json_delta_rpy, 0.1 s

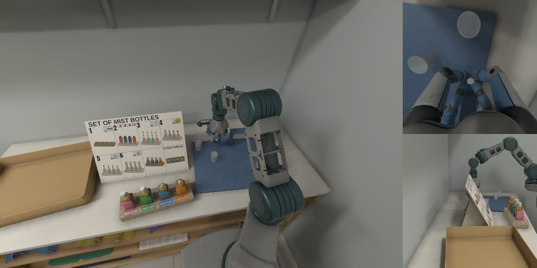R 627 -48 56, 0 0 -100, 72 -69 0, 11, tips 0 -14 157, 16 0 157, 0 16 157, -14 0 157. Base. Camera 21 148 718, 70 -13 -70, -18 -98 0

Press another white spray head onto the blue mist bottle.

{"arm": {"position": {"x": -16.0, "y": 16.6, "z": 7.1}, "rotation": {"roll": 0.0, "pitch": 0.0, "yaw": 3.1}, "grip": 0.00}}
